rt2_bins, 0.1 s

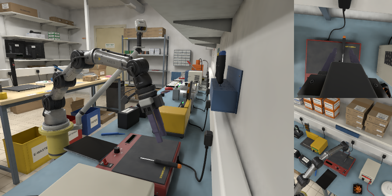R 573 338 151, 26 26 -93, 70 -72 0, 41. Camera 1025 59 408, -87 43 -24, 44 90 2

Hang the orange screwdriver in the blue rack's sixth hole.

0 128 127 119 120 135 128 125
